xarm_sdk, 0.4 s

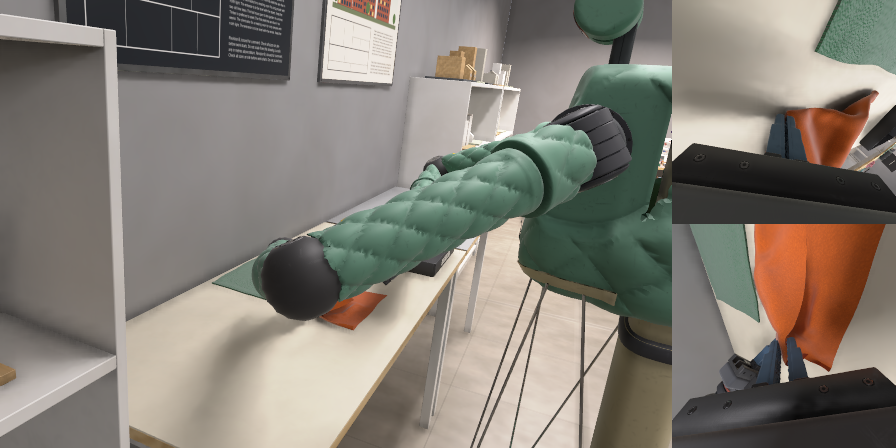R 571 100 89, 61 27 -74, -68 -30 -67, 11. L 639 184 22, -10 -52 -85, 15 -85 50, 2. Base. Camera 5 1236 618, 47 -84 -28, -86 -50 8
right.set_servo_cartesian([570.6, 99.6, 89.3, -138.1, -0.3, -66.3])
right.set_gripper_position(82)
left.set_servo_cartesian([639.1, 184.3, 22.4, 149.6, 9.5, 4.3])
left.set_gripper_position(14)
base.move(0.0, 0.0, 0.0)

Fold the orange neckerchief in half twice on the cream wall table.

right.set_servo_cartesian([567.0, 102.8, 88.1, -138.0, 0.0, -67.0])
right.set_gripper_position(64)
left.set_servo_cartesian([639.2, 184.2, 22.2, 149.6, 9.5, 4.3])
left.set_gripper_position(0)
